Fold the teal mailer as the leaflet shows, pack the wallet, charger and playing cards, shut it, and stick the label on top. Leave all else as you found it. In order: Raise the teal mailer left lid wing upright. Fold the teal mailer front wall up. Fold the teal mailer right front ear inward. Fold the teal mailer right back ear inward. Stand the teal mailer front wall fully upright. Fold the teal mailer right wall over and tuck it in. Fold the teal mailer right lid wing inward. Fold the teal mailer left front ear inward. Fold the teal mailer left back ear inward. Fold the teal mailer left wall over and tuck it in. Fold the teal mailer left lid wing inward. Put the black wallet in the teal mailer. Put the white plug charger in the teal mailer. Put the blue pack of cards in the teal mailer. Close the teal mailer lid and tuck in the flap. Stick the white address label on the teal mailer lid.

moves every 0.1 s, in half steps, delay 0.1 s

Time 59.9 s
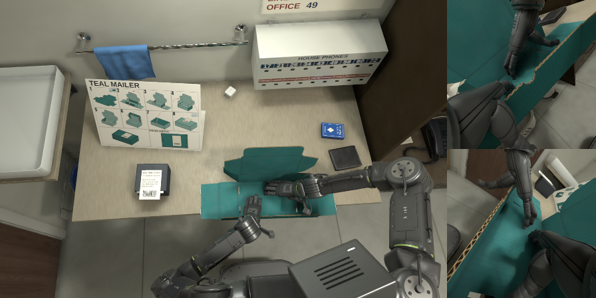C568 R552812326511599498404511527081t513468589i517610590m503611591r489611587l474605570e620712315 L526813307511599489483490402081t513531589i517390589m503384586r490387586l475396571e456764245

R522438490495500488500e531452497 Lm501515511r500506504
R548410483495504488500e573446478 Li500501501m501516511r500506504
R575396479496508489500m499503498e609454453 Lm501517511
R598398473495512491500m498508495e632462430 Li500499500m501517511r499505504
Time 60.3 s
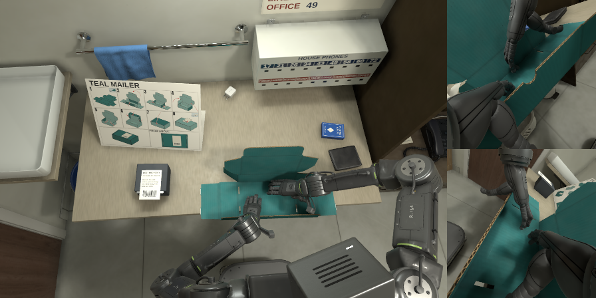C568 R558802324516599496405516528081t513468589i518610590m506602596r489611587l474605570e629706312 L526813307511599489483491402081t513531589i517391590m503385588r490389587l474396571e456764244

R608404468495514491500m498508495e637474411 Lm501518511
R611426449495518493500 Lm501519512
R609450427497522495500 Lt500501500m501520511
R605472406500526497500 Lm501521511
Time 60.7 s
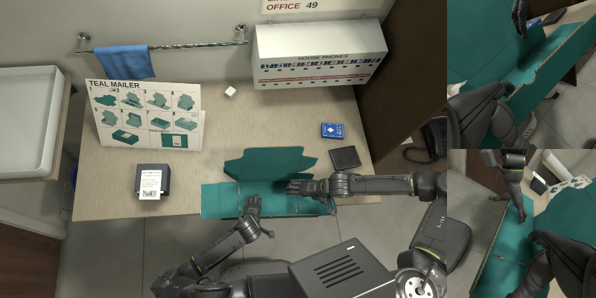C568 R574789318519598493409520536081t513468589i517610590m504610591r489611587l474605570e649703298 L526813308511599490483492402081t513531589i517390590m503385589r490390588l474395571e456764244

R600488393498528499500
R587504387498528499500e586518360 Lm501522511
R574522384498528499500 Lm501523511r499503502
R565544388498526499500 Lt499500499
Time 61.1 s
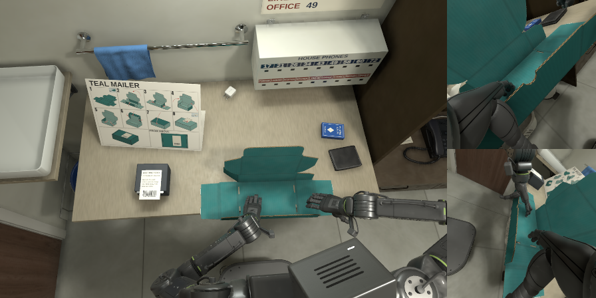C568 R589789301518598490415520549081t513468589i517610590m504610591r489611587l474605570e664705277 L526813308511599490483492402081t513532589i517390590m503386589r490390588l474395570e456764245

R558560397498524499500 Lm501524511
R534570419 Lt499500499m502525511
R508572447 Lm502526512
R495558491500500500500 Lm502527512
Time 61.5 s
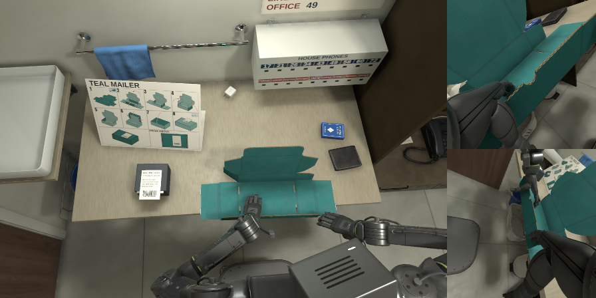C568 R595800287517598488421521557081t513468589i517610590m504610591r489611587l474605570e667708268 L526813308511599490483492402081t512531588i517390590m503386589r489390588l474395570e456764245

R493540530500494500500 Lr499502502
R500522560500490500500 Lm502528511r499502501
R501510574500488500500 Lr499501501
R495502577500486500500 Lm502528511
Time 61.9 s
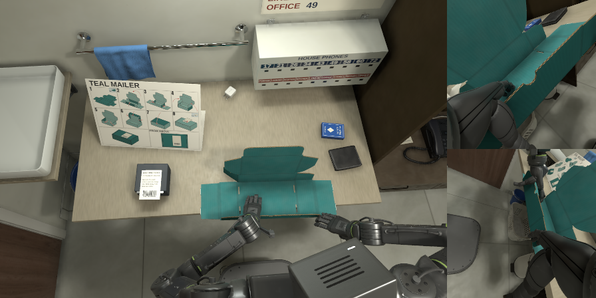C568 R595804293517598488418521554081t513468589i517610590m504610591r490611587l474605570e665711273 L526812308511599490483492402081t512531588i517390590m503386589r490391589l474395570e456764245

R490498578500486500500 Lm502528511
R480494577501484498500 Lt501500501m502528511r499500500
R472494573500482500500r499501500
R462494570501476498500e463498563 Lm502529511
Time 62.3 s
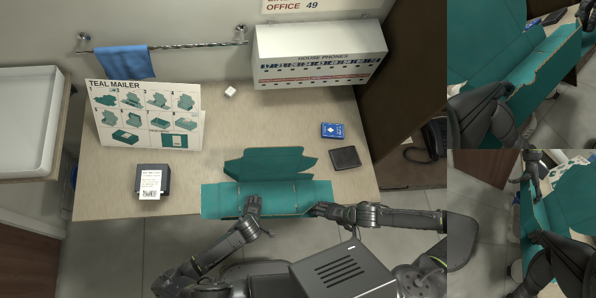C568 R592803306519598490414521546081t513468589i517610590m504610591r490611588l474605570e661710281 L526812308511599490483492402081t513531589i517390590m503387589r489390589l474395570e456764245

R453496562500470500500e460500563
R447496554502462501500m499501499e453502565 Lr500499500
R444496545502456501500m499502499e453498562 Lr500499499
R443498533500452500500m499502499e451502558
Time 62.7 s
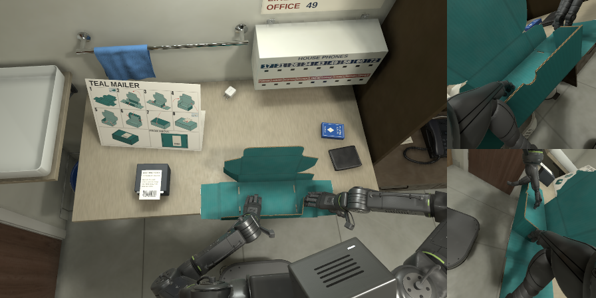C568 R585803314520598494406521528081t513468589i517610590m503610591r489611588l474605570e654710291 L526812308511599490484492402081t513531589i517390590m504387589r489389588l474395570e456764245

R443498525500450500500m499502499
R443500515500450500500 Lt499500499m501529510
R445502506500450500500i501501499m500499500e450504547
R449502496500450500500e458512535 Lt500500499
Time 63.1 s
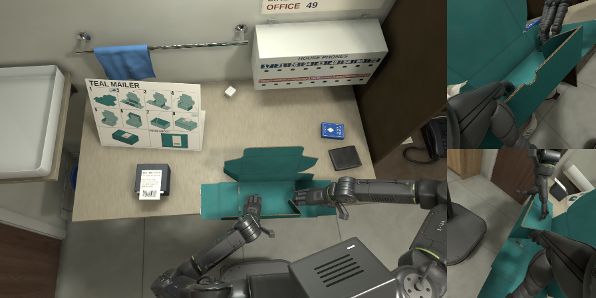C568 R577803317521598499402521505081t513468589i517609591m503611590r489611588l474605570e646710300 L526813308511599490484492402081t512531589i517390590m504387589r489389588l474395570e456764245

R453504484500450500500
R464502483502464501500
R481500489i501501499
R504498501500506500500i501501499 Lt500500501
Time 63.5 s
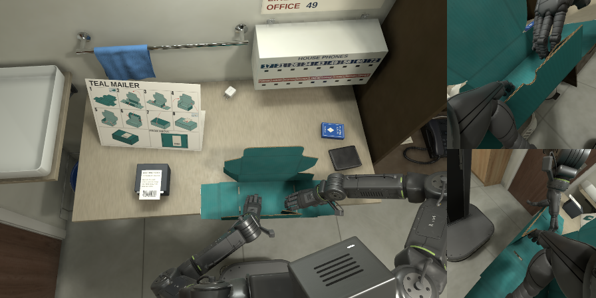C568 R571803315520598504403521484081t513468589i518610590m503610591r489611588l474605570e641712303 L526813308511599490483492402081t513531588i517390590m504388589r489389588l474395570e456764245

R525496511500526500500
R539490512500540500500
R545480509500546500500
R545468506500542500500
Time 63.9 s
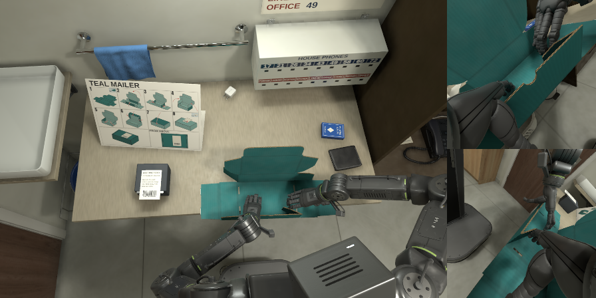C568 R576802317521598500402521500081t513468589i518610589m503610591r489611588l474605570e646711299 L526813308511599490483492402081t513531589i517390590m504388589r489389588l474395570e456764245

R542458506500536500500 Lm501528511
R535450511
R532446521500508500500
R547454537500498500500i499500500
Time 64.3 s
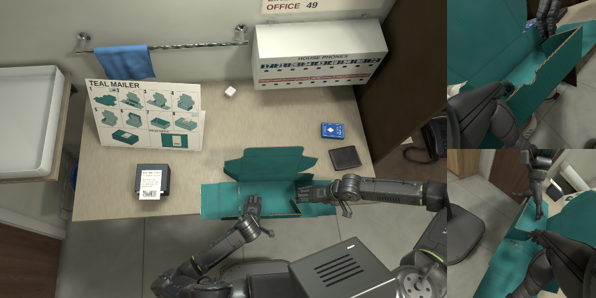C568 R582794319520598497403521514081t513468589i518610589m503610591r489611588l474605570e653707294 L526812308511599490483492402081t513531589i517390590m504387589r489389588l474395570e456764245

R569470555500494500500
R588482566500494500500
R595488574500494500500
R583492585500490500500
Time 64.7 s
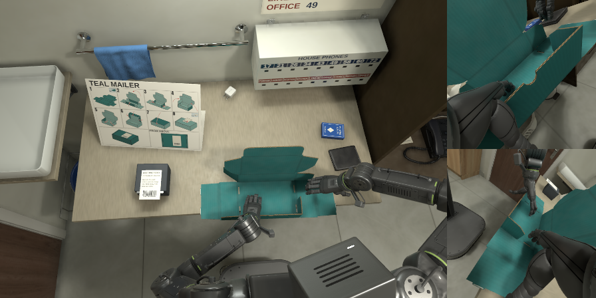C568 R593791327520598498403521512081t513468589i517610589m503610591r489611588l474605570e656704290 L526812308511599490483492402081t513531589i517390590m503387589r489389588l474395570e456764245

R561492598500486500500e482502521 Lt499499499
R537494609501482498500e461506546
R513496612501480498500
R482510600 Lt501500500
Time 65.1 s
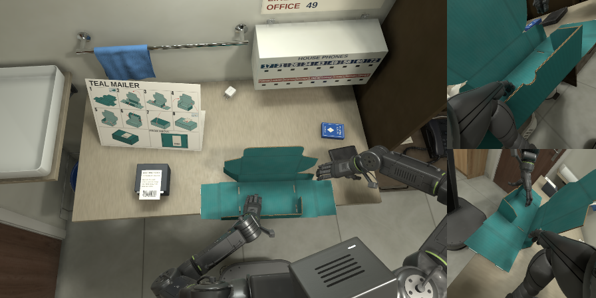C568 R601791345521598499402521502081t513468589i517610589m503610591r489611588l474605570e652705294 L526812308511599490483492402081t512530589i517390590m503387589r489389588l474395570e456764245

R457530582 Lm501527511
R452560551 Lt502501500
R461584525
R483572489e477536509
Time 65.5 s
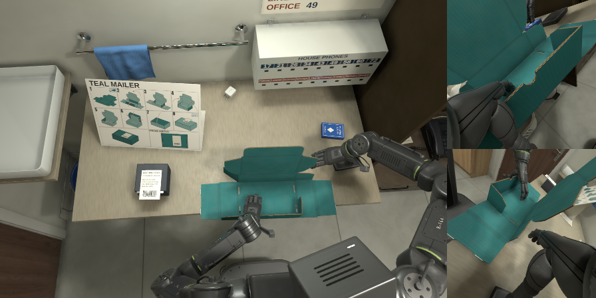C568 R596797353521598499402521500081t513468589i517610589m503610591r489611588l474605570e642711303 L526812308511599490483492402081t514531589i517390590m503387589r489389588l474395570e456764245

R503544459e512514486 Lt499500500
R511514437503506500500e537488474
R508502426500512500500e544478469 Lt498500500
R495498422500514500500
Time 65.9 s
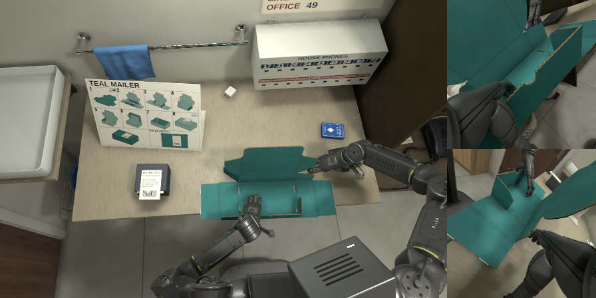C568 R596803346521598500402521503081t513468589i517610589m503610591r489611588l474605570e645712300 L526813308511599490483492402081t513531589i517390590m503387589r489389588l474395570e456764245

R483500423499516502500i501500501
R470500427500516500500
R461502431499518502500i502499501
R452500436500520500500
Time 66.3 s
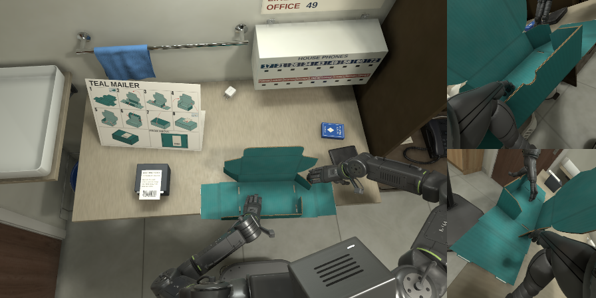C568 R593803335521598498403521511081t513468589i517610590m503610591r489611588l474605570e649709297 L526812308511599490483492402081t512531589i517390590m503387589r489389588l474395570e456764245

R445498441498524499500e501500498
R437496447498530496500i502501499
R432494453496534492500 Lt501500500
R428494461495536491500i501501499m501501500
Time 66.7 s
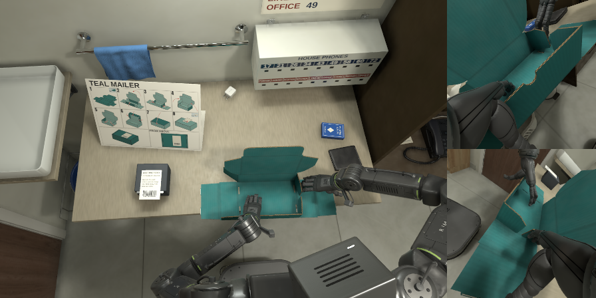C568 R585803327523597494406523525081t513468589i519610590m503610591r489611588l474605570e648709298 L526812308511599490483492402081t512531589i517390590m503387589r489389588l474395570e456764245

R426494467496538489500i499500500
R425496468496540489500i499500500 Lt500500501
R428496474496540489500
R446498481498532493500
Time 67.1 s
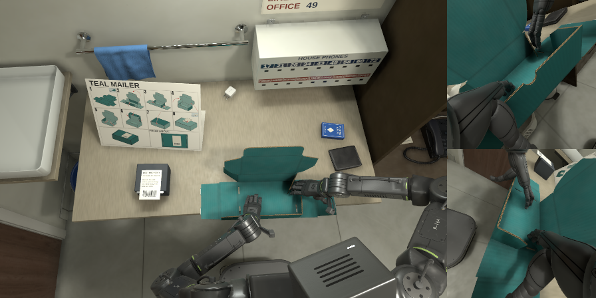C568 R574802321527595487414530542081t513468589i518610590m503610591r489611588l474605570e643714301 L526812308511599490483492402081t513531589i517390590m503387589r489389588l474395570e456764245

Rm500501499 Lt499500500
hold
R496498499500502500500
hold
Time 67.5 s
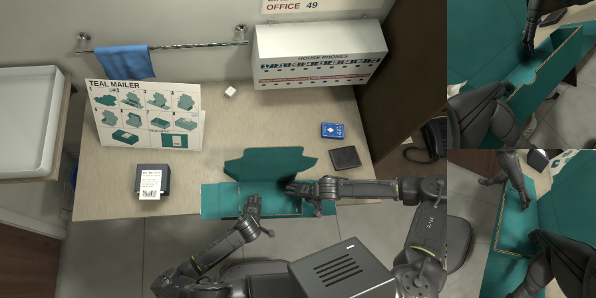C568 R570802320527595484419531549081t513468589i518610590m503610591r489611588l474605570e641716302 L526812308511599490483492402081t512531589i517390590m503387589r489389588l474395570e456764245

Rm500501500 Lt500499499
R496500499498502499500
R477500499497514497500m500501500
R455500501495528493500
R438500505494540492500 Lt501500500
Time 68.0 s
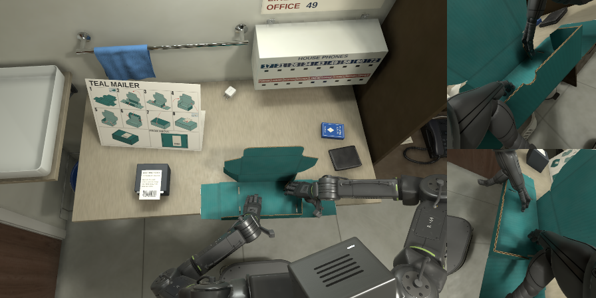C568 R568802320527594481422533553081t513468589i518610590m503611591r489611588l474605571e639717303 L526813308511599490483492402081t512531588i517390590m503387589r489389588l474395570e456764245

R436498511492544491500
R450498510495534493500 Lt502501500
R474498507498518496500m500499500l500502498e472504515 Lm501527511
R513500497502492501500e510490498
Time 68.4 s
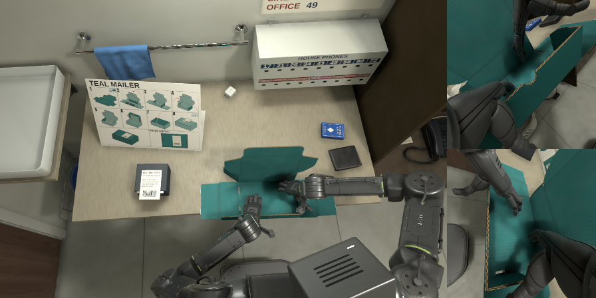C568 R559802321527592473435538566081t513468589i518610590m503611591r489611588l474605570e631720307 L526813308511599490483492402081t514531588i517390590m504387589r489389588l474395570e456764245

R545500493505470507500e544478482 Lt499500500
R569502493508454509500l500501498e565470469
R579502496508448512500 Lt498500501
R584500505510448513500l500500499
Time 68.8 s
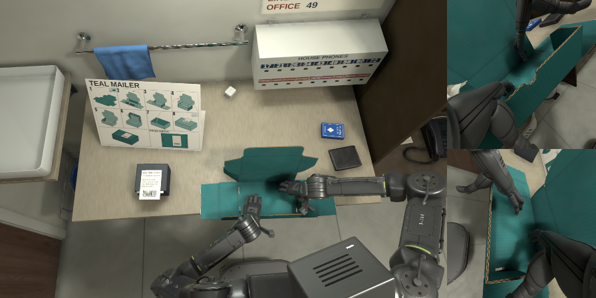C568 R566802321527594479425534556081t513468589i518610590m503610591r489611588l474605569e638717304 L526813308511599490483492402081t514531588i517390590m504387589r489389588l474395570e456764245

R584500515508452515500l500501499
R585502517508466515500l500500501 Lt498499500
R588502514507482514500l501499502
R583500497505502512500l500499501 Lt498499500
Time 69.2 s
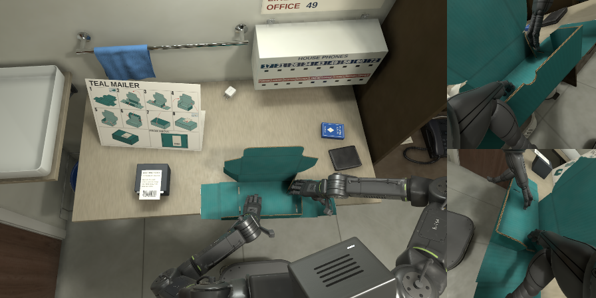C568 R580802323523597491410525537081t513468589i518610590m503610591r489611588l474606569e648712297 L526812308511599490483492402081t511531589i517390590m503387589r489389588l474395570e456764245

R576494478504516508500 Lt501500500
R569490458502526504500
R561486449502530501500
R543488458500524500500
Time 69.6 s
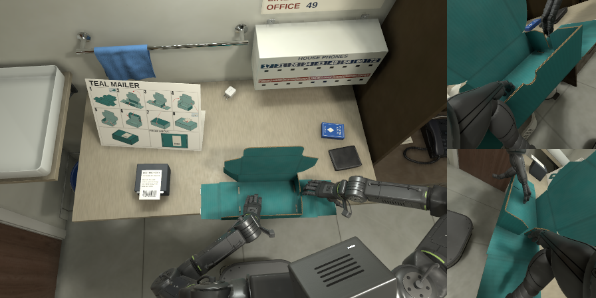C568 R590801320519598491413521544081t513468589i518610590m503610591r489611588l474605569e658710286 L526812308511599490483492402081t512531589i517390590m503387589r489389588l474395570e456764245

R525492474
Lt501500500
Lt501500499
hold
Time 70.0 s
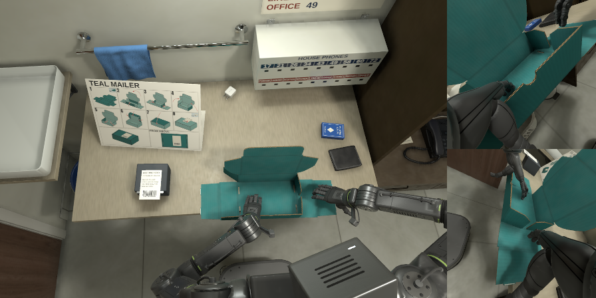C568 R595800315518598489417521552081t513468589i518610590m503610591r489611588l474605569e661709282 L526812308511599490483492402081t513531589i517390590m503387589r489389588l474395570e456764245

hold
hold
Lt501500500
R497502500
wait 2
R499500502
Lt500500501
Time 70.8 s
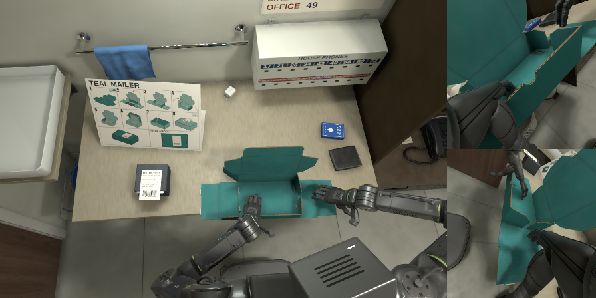C568 R594800316518598489417521552081t513468589i518610590m503610591r489611588l474605569e660709282 L526812308511599490483492402081t514531589i517390590m503387589r489389588l474395570e456764245

hold
Lt499500501
R498500493500502500500 Lt498500501
R498504465503516503500
R498508433506530505500 Lt499499500
R499512408508544506500
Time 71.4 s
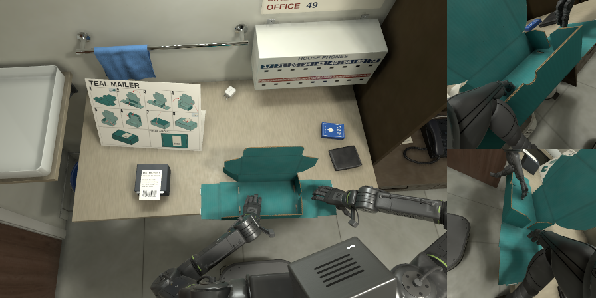C568 R594801312516598489420520557081t513468589i518610590m503610591r489611588l474605569e662711279 L526812308511599490483492402081t512531590i517390590m504387589r489389588l474395570e456764245

R499512395509550508500
R498512391508552509500 Lt499500500
R496514392509552511500
R492532407514550512500e502538460
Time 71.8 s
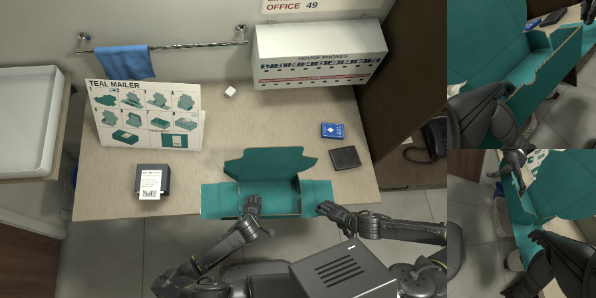C568 R594804294509599490440513579081t513468589i518610590m503610591r489611588l474605569e666715268 L526812308511599490483492402081t511531589i517390590m503387589r489389588l474395570e456764245

R485554425518548513500
R478576442524546515500 Lt501500500
R472592456527544515500
R469598471531542516500 Lt501500499
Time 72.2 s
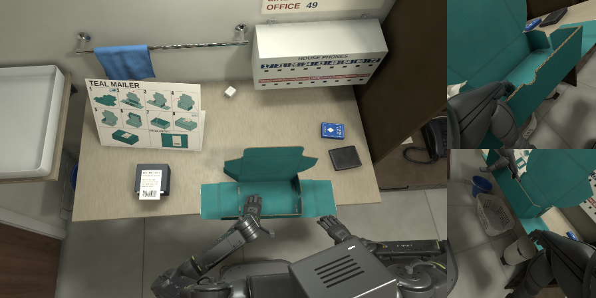C568 R591815285501600500460500592081t513468589i518610590m503610591r489611588l474605569e663725265 L526812308511599490483492402081t512531589i517390590m503387589r489389588l474395570e456764245

R468594489534540513500
R470580511532534511500e440598494
R474562531529528509500
R481542554520522507500 Lt501500500
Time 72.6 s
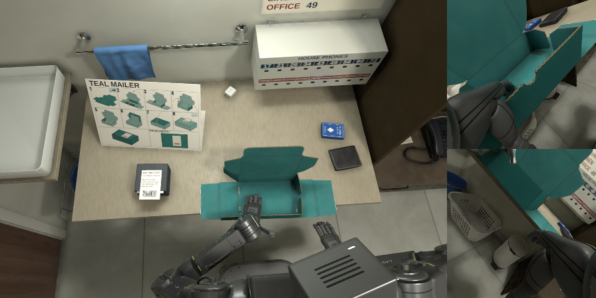C568 R587827286497599515476484596081t513468589i518610590m503610591r489611588l474605569e654741263 L526813308511599490483492402081t513531588i517390590m503387589r489389588l474395570e456764245

R486524567515516504500
R491512555 Lt501500500
R495504535
hold
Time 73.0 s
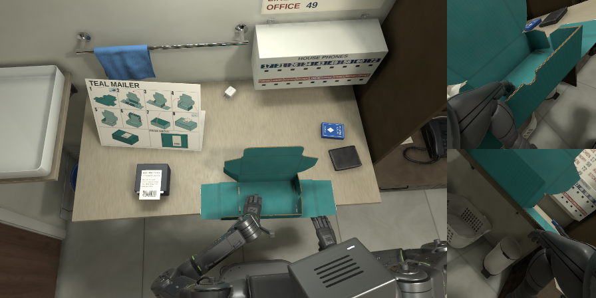C568 R585830295496598522483478596081t513468589i518610590m503610591r489611588l474605569e650745265 L526812308511599490483492402081t514531588i517390590m503387589r489389588l474395570e456764245

Lt501500501
Rm500501500
Lt499500501
hold
Lt498499500
